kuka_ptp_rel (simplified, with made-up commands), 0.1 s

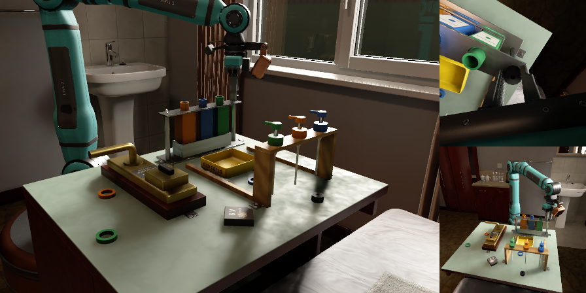R joints -38 -8 111 0 77 1, 455 314 153, 0 0 -100, -60 80 0, 25. Camera 1263 -513 386, -68 65 -33, 69 73 1

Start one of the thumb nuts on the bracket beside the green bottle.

PTP_REL {A1 0.07, A2 -0.01, A3 0.01, A4 -0.02, A5 -0.01, A6 11.04}
GRIP(0.4)
